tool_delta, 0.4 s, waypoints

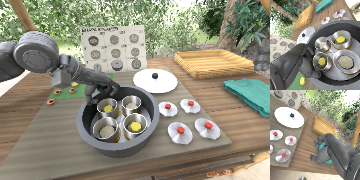R 346 137 242, 0 100 -1, 6 1 100, 33, tips 15 23 124, 23 71 125, 7 71 125, -10 40 66, -21 39 59. L -115 274 281, 0 100 0, -81 1 -59, 28, tips 16 -17 107, 16 -77 108, 6 -43 74, -9 -40 66, -22 -39 60. Base. Camera 379, -1 63 78, 100 1 0

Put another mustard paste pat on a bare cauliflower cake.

R500500500500500500501t500499500i500500500m500500500r500500500l499500500 L411517482500500483500t500500500i500500500m500500499r500500499l500500500 B500500500
